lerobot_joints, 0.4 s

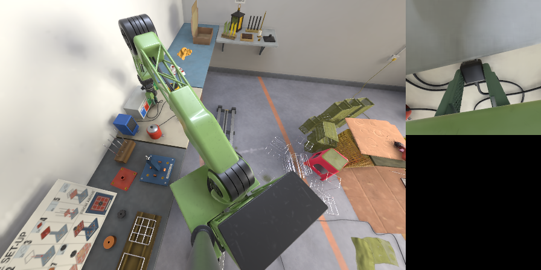R joints -4 64 85 0 31 -45, 975 71 41, 0 0 -100, 76 -65 0, 36. Torso joints 816. Base. Camera -1 160 922, 45 -27 -85, -51 -86 0
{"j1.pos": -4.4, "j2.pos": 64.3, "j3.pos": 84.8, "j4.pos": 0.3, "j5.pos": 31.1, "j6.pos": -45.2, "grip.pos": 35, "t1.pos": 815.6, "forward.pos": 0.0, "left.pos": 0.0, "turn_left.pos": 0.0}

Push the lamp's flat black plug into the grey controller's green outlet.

{"j1.pos": -5.4, "j2.pos": 64.9, "j3.pos": 82.6, "j4.pos": -0.2, "j5.pos": 32.3, "j6.pos": -43.7, "grip.pos": 0, "t1.pos": 815.6, "forward.pos": 0.1, "left.pos": -0.1, "turn_left.pos": 0.0}
